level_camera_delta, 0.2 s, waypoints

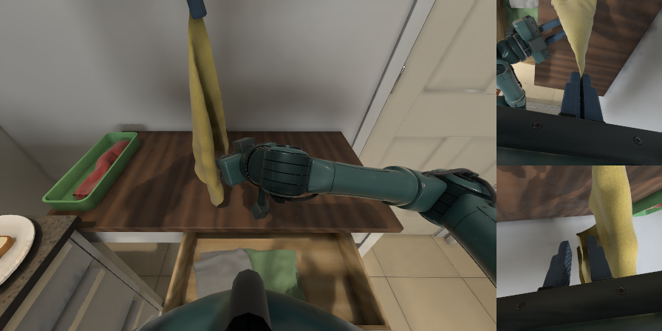R -39 291 350, -43 51 75, -87 0 -50, 21. L -76 20 376, 21 97 10, -6 -9 99, 2. Base. Head 0 42. Camera 1280, 0 67 74, 100 0 0

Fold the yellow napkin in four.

R499501502 L500500500500500500501 B500500500
